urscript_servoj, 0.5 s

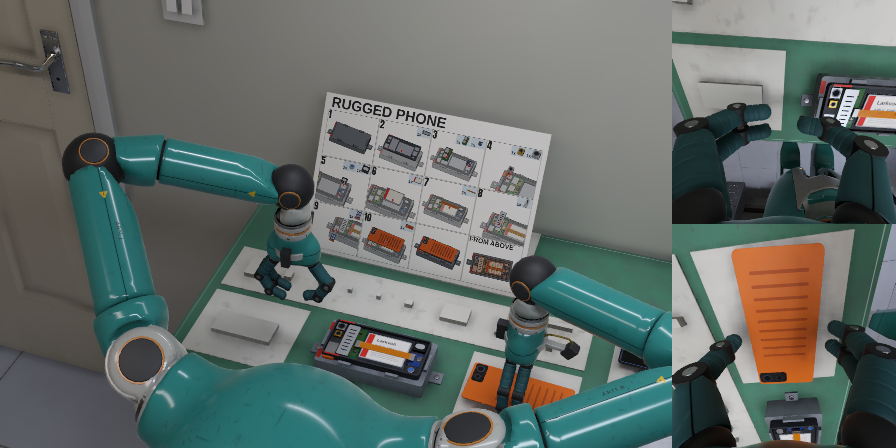R joints 111 89 -74 130 100 -84 -110, 407 -242 30, -1 0 -100, -100 6 1, 95, tips 0 -57 146, 12 55 147, -12 55 146. L joints 150 72 -106 121 -65 76 -18, 423 148 97, 0 1 -100, 1 -100 -1, 25, tips 0 22 129, 12 -20 130, -12 -20 131. Torso joints 349. Base. Camera -754 -376 1331, 72 27 -64, 34 -94 -2
servoj([1.9386, 1.5560, -1.2942, 2.2687, 1.7513, -1.4714, -1.9223]) # right
rq_move(63) # right
set_thumb([0.000, -0.057, 0.146]) # right
set_index([0.012, 0.055, 0.147]) # right
set_middle([-0.012, 0.055, 0.146]) # right
servoj([2.6209, 1.2515, -1.8461, 2.1194, -1.1312, 1.3294, -0.3061]) # left
rq_move(204) # left
set_thumb([0.000, 0.022, 0.129]) # left
set_index([0.012, -0.020, 0.130]) # left
set_middle([-0.012, -0.020, 0.131]) # left
set_torso([0.349])
set_base([0.000, 0.000, 0.0000])

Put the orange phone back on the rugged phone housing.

servoj([1.9119, 1.5534, -1.3047, 2.2752, 1.7211, -1.4487, -1.9192]) # right
rq_move(62) # right
set_thumb([0.000, -0.056, 0.145]) # right
set_index([0.012, 0.056, 0.146]) # right
set_base([0.000, 0.000, -0.0001])
